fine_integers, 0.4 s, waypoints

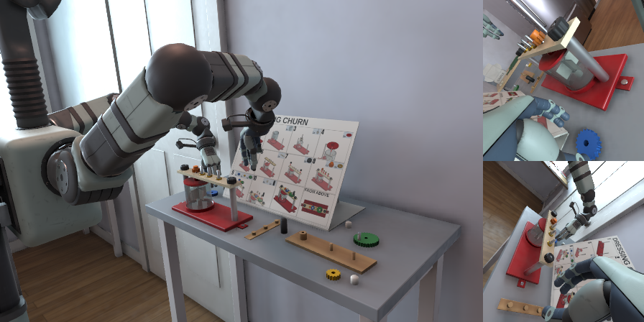R 437 -268 208, 2 2 -100, 50 86 3, 27, tips 13 19 104, 20 59 105, 5 59 105, -8 34 55. L 583 83 50, 0 0 -100, 34 94 0, 49, tips 13 -9 104, 20 -70 105, 5 -70 105, -8 -34 56. Base. Camera -184 -902 469, 66 70 -27, 72 -69 -7
43703,-26796,20788,8167,30193,444,2697,1283,1911,10414,1976,5854,10496,517,5882,10531,-829,3393,5527,58255,8325,4987,-5494,-30894,31,4906,1271,-853,10426,1959,-7028,10547,532,-7011,10506,-817,-3394,5556,0,0,0

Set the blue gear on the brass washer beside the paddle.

41663,-36383,22603,3701,31107,58,2696,1302,1919,10416,1974,5861,10495,513,5841,10541,-834,3430,5521,58515,8075,3364,-5574,-30946,-6,4934,1281,-828,10425,1957,-7047,10547,529,-7027,10508,-815,-3394,5566,-5,3,-2
